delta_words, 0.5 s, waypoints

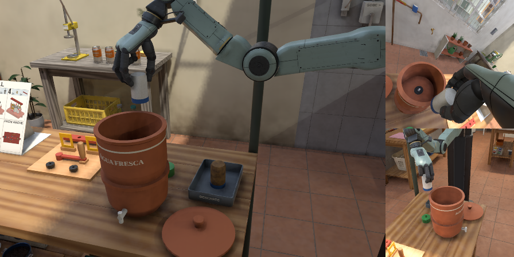R -171 297 933, 0 100 1, -84 1 -54, 43, tips 19 22 149, 31 84 150, 7 85 150, -13 52 68. Camera 681, -1 45 89, 100 1 0

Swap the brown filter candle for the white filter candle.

R left 13 down 42 near 101 ccw 15 close 15t503534491i498484496m500484494r500500500
